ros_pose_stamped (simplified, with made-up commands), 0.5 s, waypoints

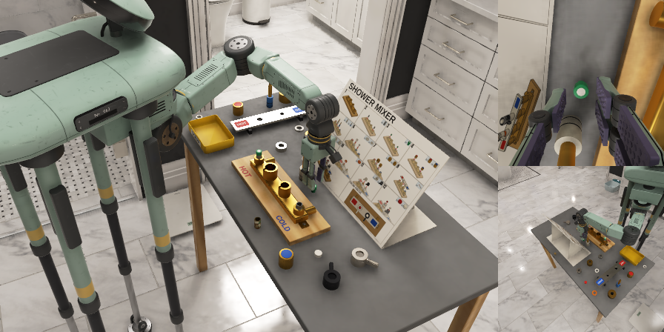R 525 -341 52, 0 0 -100, -98 18 0, 32. Base. Camera -396 -980 1022, 55 54 -64, 70 -71 0
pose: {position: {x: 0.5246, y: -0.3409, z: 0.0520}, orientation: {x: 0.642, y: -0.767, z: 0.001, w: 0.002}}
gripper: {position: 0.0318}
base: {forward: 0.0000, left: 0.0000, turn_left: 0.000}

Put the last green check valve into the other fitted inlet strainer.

pose: {position: {x: 0.5247, y: -0.3411, z: 0.0314}, orientation: {x: 0.642, y: -0.767, z: 0.002, w: 0.002}}
gripper: {position: 0.0289}
